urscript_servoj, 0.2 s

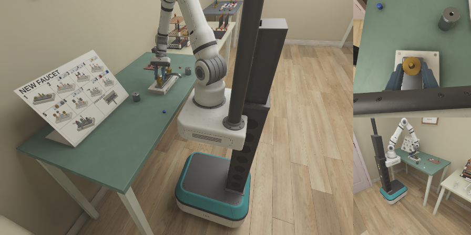R joints 37 27 123 29 56 -154, 396 -138 943, -4 54 -84, 100 8 0, 33. Torso joints 525. Base. Camera -87 745 1457, 31 -70 -64, -93 -35 -8
servoj([0.6427, 0.4736, 2.1520, 0.5107, 0.9819, -2.6866])
rq_move(178)
set_torso([0.525])
set_base([0.000, 0.000, 0.0000])

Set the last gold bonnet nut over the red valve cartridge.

servoj([0.6428, 0.4710, 2.1526, 0.5107, 0.9828, -2.6863])
rq_move(143)
set_base([0.000, 0.000, -0.0001])
